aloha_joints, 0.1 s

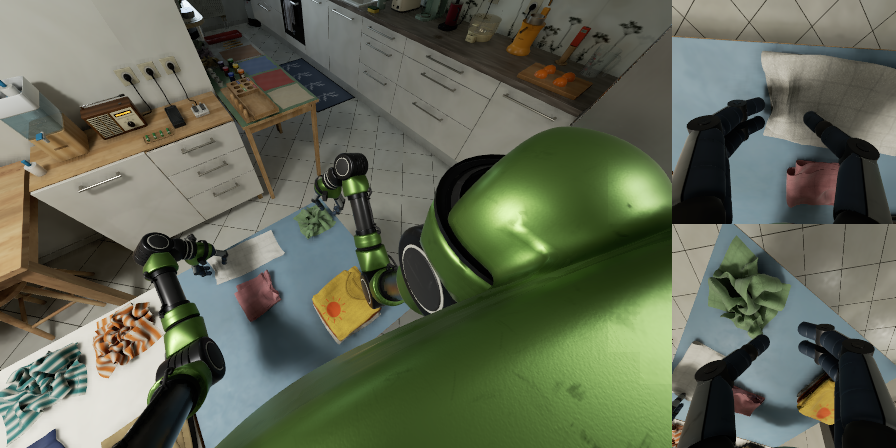R joints 19 8 118 35 -101 134, 502 -299 977, 0 0 -100, -74 -67 0, 31, tips 0 -25 146, 12 24 147, -12 23 147. L joints 0 22 77 41 -98 94, 600 151 859, 0 0 -100, -4 -100 0, 44, tips 0 31 146, 12 -30 147, -12 -30 147. Torso joints 658. Base. Camera 91 -40 1649, 43 -30 -85, -58 -82 0
[0.003, 0.387, 1.341, 0.711, -1.717, 1.636, 0.35, 0.000, 0.031, 0.146, 0.012, -0.030, 0.147, -0.012, -0.030, 0.147, 0.326, 0.132, 2.062, 0.605, -1.762, 2.332, 0.25, 0.000, -0.025, 0.146, 0.012, 0.024, 0.147, -0.012, 0.023, 0.147, 0.658, 0.000, 0.000, 0.000]

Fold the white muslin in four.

[0.002, 0.385, 1.332, 0.710, -1.709, 1.630, 0.36, 0.000, 0.032, 0.146, 0.012, -0.029, 0.147, -0.012, -0.031, 0.147, 0.326, 0.132, 2.062, 0.605, -1.762, 2.332, 0.25, 0.000, -0.025, 0.146, 0.012, 0.024, 0.147, -0.012, 0.024, 0.147, 0.658, 0.000, 0.000, 0.000]
